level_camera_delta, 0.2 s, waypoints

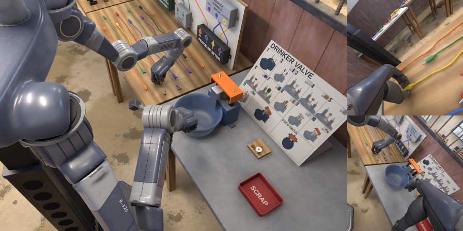R 10 745 534, 0 100 0, 52 0 85, 96, tips 15 -12 123, 24 105 124, 6 106 125, -10 40 66, -22 39 60. L -72 962 999, 1 100 -2, 88 0 48, 8, tips 16 -35 125, 23 -58 125, 6 -58 125, -10 -43 56, -22 -42 51. Base. Camera 978, 0 78 63, 100 1 0

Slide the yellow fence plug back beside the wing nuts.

R500500500t500500500i499500500r500500499l501500500 L501500499500500500492t502487496i499507497m500505498r500500500l500500500 B500500500
